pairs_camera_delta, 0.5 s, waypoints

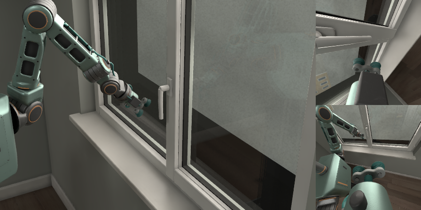R -414 -16 1058, 50 17 85, 82 20 -53, 40. L -53 12 1744, 61 48 63, -61 79 0, 40. Camera 1966, 0 -91 -42

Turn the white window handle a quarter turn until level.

R: position x=+1 y=+0 z=+0 | L: position x=+54 y=+21 z=-6 rotation rx=-1.6 ry=+7.5 rz=-4.9
